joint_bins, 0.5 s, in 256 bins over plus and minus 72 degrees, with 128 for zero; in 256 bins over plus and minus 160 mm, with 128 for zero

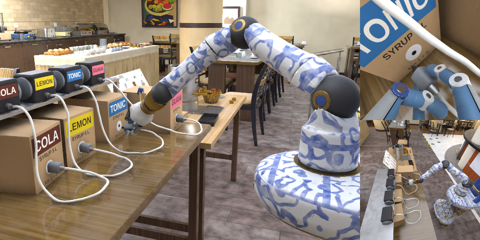R joints 36 60 34 86 -125 29 -111, 754 -208 862, 71 -32 -63, -70 -38 -60, 31, tips 0 28 102, 20 9 150, -20 8 150. Torso joints 512. Base. Camera 102 902 1252, 36 -89 -28, -93 -37 0

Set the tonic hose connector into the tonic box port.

128 130 125 122 131 124 124 29 128 128 128 128 128 128 128 128 128 128 128 128 128
